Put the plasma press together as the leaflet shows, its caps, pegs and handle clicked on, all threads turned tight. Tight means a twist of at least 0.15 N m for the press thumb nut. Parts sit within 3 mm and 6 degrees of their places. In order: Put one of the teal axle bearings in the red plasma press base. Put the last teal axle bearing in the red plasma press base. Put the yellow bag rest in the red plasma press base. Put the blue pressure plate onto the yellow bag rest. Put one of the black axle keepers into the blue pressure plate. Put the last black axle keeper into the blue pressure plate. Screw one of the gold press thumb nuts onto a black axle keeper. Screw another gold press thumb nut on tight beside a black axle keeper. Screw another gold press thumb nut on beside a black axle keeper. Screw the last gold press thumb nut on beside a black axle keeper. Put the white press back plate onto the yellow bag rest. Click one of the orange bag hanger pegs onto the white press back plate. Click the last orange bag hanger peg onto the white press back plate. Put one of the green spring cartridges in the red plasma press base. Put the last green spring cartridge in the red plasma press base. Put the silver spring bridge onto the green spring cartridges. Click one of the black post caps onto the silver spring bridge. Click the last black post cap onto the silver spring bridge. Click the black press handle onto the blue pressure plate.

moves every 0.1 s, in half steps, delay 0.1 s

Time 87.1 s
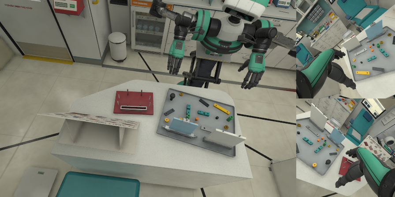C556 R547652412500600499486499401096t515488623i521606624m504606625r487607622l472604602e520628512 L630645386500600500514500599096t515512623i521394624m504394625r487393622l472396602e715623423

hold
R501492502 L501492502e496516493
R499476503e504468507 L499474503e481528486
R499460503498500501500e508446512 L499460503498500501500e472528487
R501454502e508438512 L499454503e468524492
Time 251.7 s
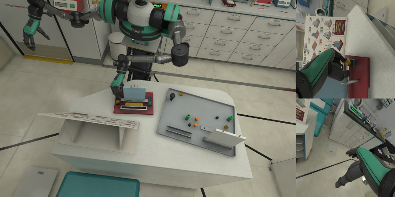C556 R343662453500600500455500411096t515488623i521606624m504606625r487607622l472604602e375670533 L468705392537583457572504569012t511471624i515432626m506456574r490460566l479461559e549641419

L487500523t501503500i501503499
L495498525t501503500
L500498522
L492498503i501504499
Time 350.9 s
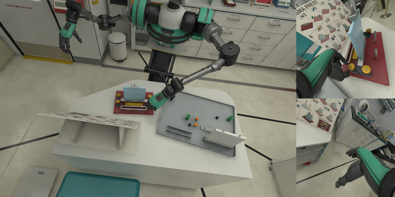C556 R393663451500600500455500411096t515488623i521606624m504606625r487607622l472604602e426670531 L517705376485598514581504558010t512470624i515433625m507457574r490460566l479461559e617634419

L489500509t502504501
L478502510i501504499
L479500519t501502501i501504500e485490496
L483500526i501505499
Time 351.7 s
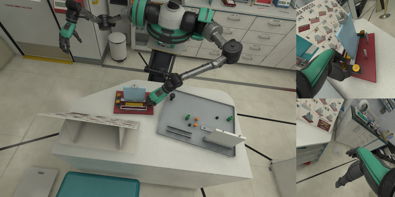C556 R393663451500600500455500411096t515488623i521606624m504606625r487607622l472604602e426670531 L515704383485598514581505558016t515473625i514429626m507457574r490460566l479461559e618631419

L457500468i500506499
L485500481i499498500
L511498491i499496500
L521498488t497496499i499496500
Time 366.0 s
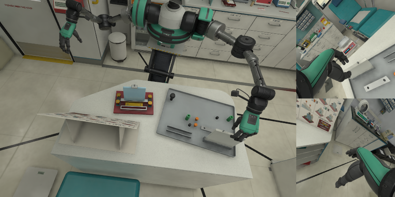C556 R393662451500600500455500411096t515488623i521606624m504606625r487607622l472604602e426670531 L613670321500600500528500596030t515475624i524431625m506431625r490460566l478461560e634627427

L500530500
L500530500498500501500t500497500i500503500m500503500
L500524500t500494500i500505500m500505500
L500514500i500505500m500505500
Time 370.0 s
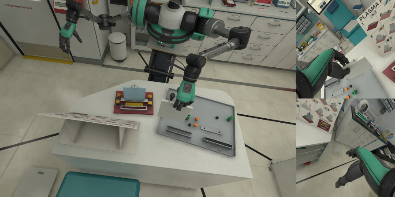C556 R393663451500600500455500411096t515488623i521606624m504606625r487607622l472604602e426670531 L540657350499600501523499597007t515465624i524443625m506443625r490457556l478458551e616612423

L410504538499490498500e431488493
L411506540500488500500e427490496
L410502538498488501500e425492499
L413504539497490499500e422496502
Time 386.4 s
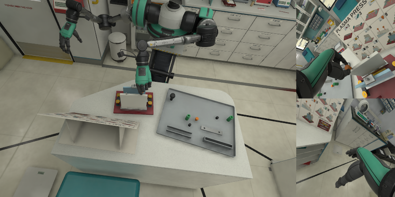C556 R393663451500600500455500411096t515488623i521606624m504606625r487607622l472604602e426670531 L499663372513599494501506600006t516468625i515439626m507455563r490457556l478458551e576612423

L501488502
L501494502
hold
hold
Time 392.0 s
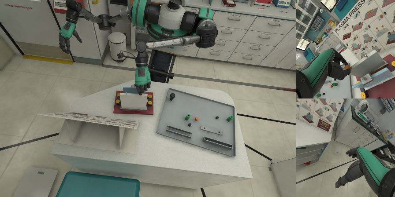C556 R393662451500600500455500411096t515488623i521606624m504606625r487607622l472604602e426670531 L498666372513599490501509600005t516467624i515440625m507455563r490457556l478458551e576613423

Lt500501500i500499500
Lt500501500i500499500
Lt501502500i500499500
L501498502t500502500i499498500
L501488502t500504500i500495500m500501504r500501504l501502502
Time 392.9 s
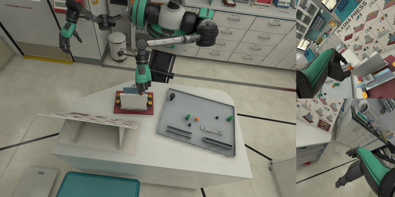C556 R393662451500600500455500411096t515488623i521606624m504606625r487607622l472604602e426670531 L499663372513599490501510600013t515473624i515434626m507456566r490458559l479460553e576611424

L566494487502502496500m500500505l501501504
L590502481504504495500r500500502
L606508475504504495500m500500502r500500502l500500502
L612514473503504493500r500500502l500500501e597498498
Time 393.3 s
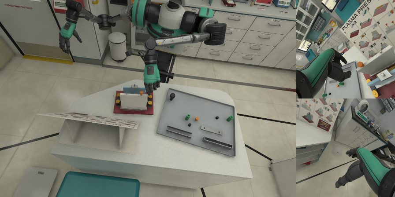C556 R393663451500600500455500411096t515488623i521606624m504606625r487607622l472604602e426670531 L512660370516598491503509600016t515475624i515431626m507456572r490460564l479461558e588608422

L611520476503506491500e592500504
L606532479505506489500e585510506
L603546482504504492500e581522506
L603552489503502493500m499500501e580522512
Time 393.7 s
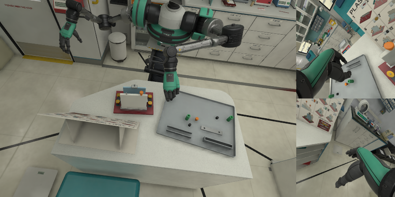C556 R393662451500600500455500411096t515488623i521606624m504606625r487607622l472604602e426670531 L537665364522597492508506599016t515475624i515431626m507456573r490460566l478461559e609609422

L606554497503502493500e580520519
L604552498502504496500
L602556497502508499500
L597564493501512502500
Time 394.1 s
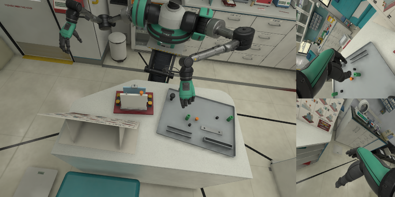C556 R393663451500600500455500411096t515488623i521606624m504606625r487607622l472604602e426670531 L557675363525596493510505599016t515475624i515431626m506457574r490460566l478461559e627615426

L592570489501516502500
L585572487501516502500e560538537
L573568487500516500500e551538533
L554558491500512500500e536538529
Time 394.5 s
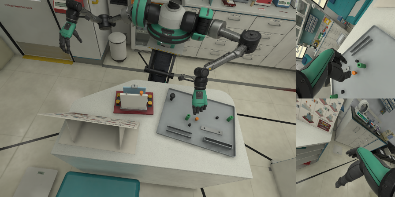C556 R394662451500600500455500411096t515488623i521606624m504606625r487607622l472604602e426670531 L580692360524597491521504598016t515475624i515431626m506457574r490460566l478461559e643624434

L534548494498508501500
L517536496
L504528499500500500500
L500514500
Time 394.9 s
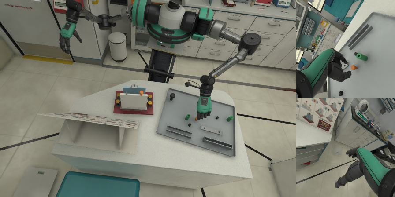C556 R394662451500600500455500411096t515488623i521606624m504606625r487607622l472604602e426670531 L588702359523597489528504596016t515475624i515431626m506457574r490460566l478461559e649630438

hold
hold
L498508501501500502500
L497516499
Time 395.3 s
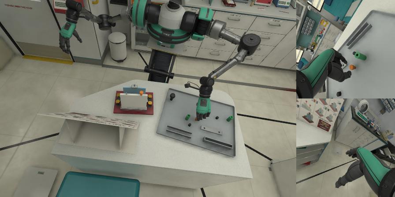C556 R393662451500600500455500411096t515488623i521606624m504606625r487607622l472604602e426670531 L589705359523597490528504596016t515475624i515431626m506457574r490460566l478461559e648631437

L499522498
L499524498t500498500i500504499
L500518500t500495500i500507500
L500510500i500506500
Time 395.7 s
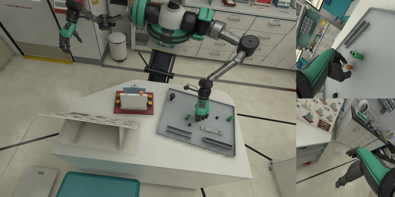C556 R393662451500600500455500411096t515488623i521606624m504606625r487607622l472604602e426670531 L588710359523597490528503596014t515474624i515433625m506457574r490460566l478461559e647632436

Lt500496500i500505500
Lt500496500i501506500
Lt500496500i501506500
Lt500498499i500503499
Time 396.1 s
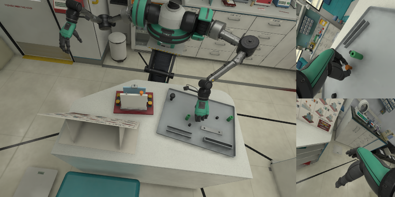C556 R393662451500600500455500411096t515488623i521606624m504606625r487607622l472604602e426670531 L588711359523597490528503596007t515470625i516439626m506456574r490460566l478461559e647632436

Lt500494498i500507497m500500498r500499498l501500498
Lt501491497i501508496m501500497r500500497
L501498502i501507498r500500497l501499497
L501488502i501508498m500500497r500500497
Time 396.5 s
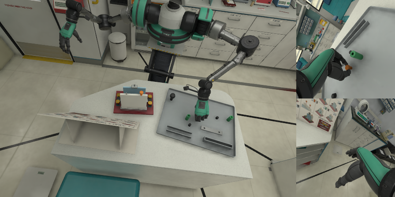C556 R393662451500600500455500411096t515488623i521606624m504606625r487607622l472604602e426670531 L588711359523597490528503596006t515469624i516440625m506456572r490460563l479461558e647632436

L497474499498500501500m500500497r500500497l501500498
L481452493m500500497r500500497l500500498
L462436487500498500500
L437428482498494501500m500500497r500499497l500500498e460466469
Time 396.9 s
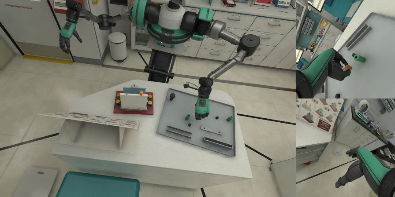C556 R394662451500600500455500411096t515488623i521606624m504606625r487607622l472604602e426670531 L585703358522597489527504596006t515469624i515440626m507456569r490460560l479460555e647631436

L418426478497494499500e441462458
L408430477496494498500m500500497r500499498l500499498e430466456
L405436480497496499500e425470459
L400440487497498499500m500500497r500499498e421472464
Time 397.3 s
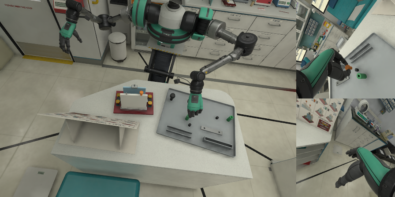C556 R393662451500600500455500411096t515488623i521606624m504606625r487607622l472604602e426670531 L567688353523597489523506597006t515469624i515440626m507456566r490459558l478460553e636624428

L397442494496502501500l500499499e421470471
L395446501496506501500
L394446503498508501500m500499499r499498499l500499499
L395450505500510500500
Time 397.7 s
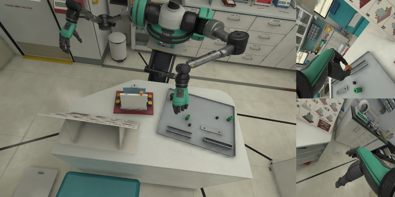C556 R393662451500600500455500411096t515488623i521606624m504606625r487607622l472604602e426670531 L545675352522597486525508596006t515469624i515440626m507456563r490458556l478459551e618618422

L395452508500514500500e420482491
L394456518502516499500e421482497
L394460528503518501500e423486501
L394468535501518502500e426490504
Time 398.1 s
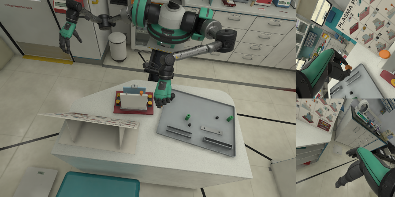C556 R393662451500600500455500411096t515488623i521606624m504606625r487607622l472604602e426670531 L524666354521597485534507594007t515469624i515440626m507455563r490457555l478458551e600614419

L394472539500518500500
L395474544500520500500
L396478546503520501500
L403482543503518501500e427500520
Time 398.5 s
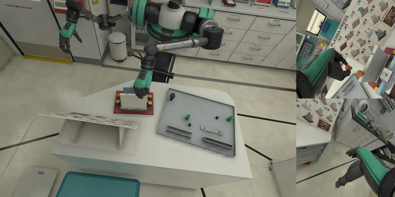C556 R393662451500600500455500411096t515488623i521606624m504606625r487607622l472604602e426670531 L497659364519597484548505587007t515469624i515440626m507455563r490457555l478458551e583613421

L414486541500514500500
L436492531500510500500
L458502521501508502500e473522506
L482514509e492526496
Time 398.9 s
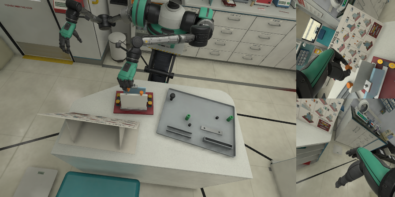C556 R393663451500600500455500411096t515488623i521606624m504606625r487607622l472604602e426670531 L481657371518597484557504582007t515469624i515440626m507455563r490457555l478458551e568614425

L497520502e500522493
hold
L502504499
hold
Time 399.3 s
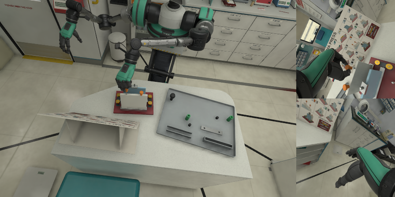C556 R394663451500600500455500411096t515488623i521606624m504606625r487607622l472604602e426669532 L479660372517597484557504582007t515469624i515440626m507455563r490457555l478458551e567618425

hold
L498502501499500498500
L498506501496500498500e494508499
L498508501495500496500e497516499
L498508501e494512499
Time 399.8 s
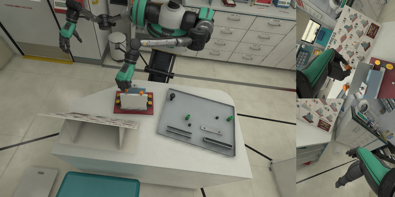C556 R393662451500600500455500411096t515488623i521606624m504606625r487607622l472604602e426670531 L479661372518597482557504582007t515469624i515440626m507455563r490457555l478458551e567619425

L498504501499500498500e493506500
L499508503
L501510502
L502508499
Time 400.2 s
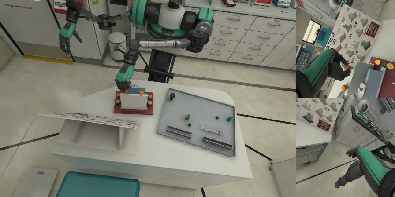C556 R393662451500600500455500411096t515488623i521606624m504606625r487607622l472604602e426670531 L479663372520596481558504582007t515469624i515440626m507455563r490457555l478458551e566621424

L500510500
L500508500
L501504502
hold
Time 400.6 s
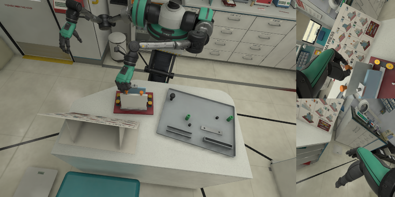C556 R393662451500600500455500411096t515488623i521606624m504606625r487607622l472604602e426670531 L479664372519596481557505582006t515469624i515440626m507455563r490457555l478458551e566622424

hold
hold
L500508500t501485496i503516494m500500501r500501501l501500501
L500512500t503475491i505525489
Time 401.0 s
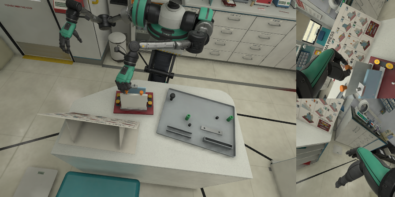C556 R393662451500600500455500411096t515488623i521606624m504606625r487607622l472604602e426670531 L479664372519596481558505582006t515469624i515440626m507455563r490457555l478458551e566622424

L500516500t504471489i506529486r500500501
L500518500
L500520500t504472489m500500499r500499499l500500499
L500522500t504474489i505527487
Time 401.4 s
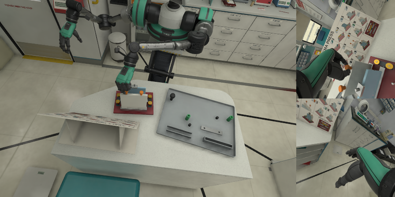C556 R394662451500600500455500411096t515488623i521606624m504606625r487607622l472604602e426670531 L479666372519596480558505582005t515468624i516441625m507455563r490457557l478458552e566623424

Lt504475490i505526488
Lt505476491i505525489e501512497
L499508498
L499502498t505477492i505524490
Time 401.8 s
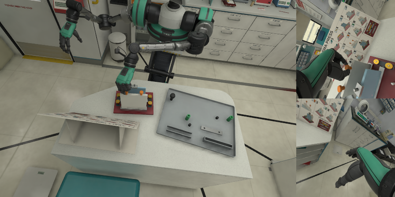C556 R394662451500600500455500411096t515488623i521606624m504606625r487607622l472604602e426670531 L479667372519596480558505582005t514468624i516441625m507455563r490457556l478458551e566624424

L499496498e500506500
L500492500
L500492500t504478492i504522491
Li504521491
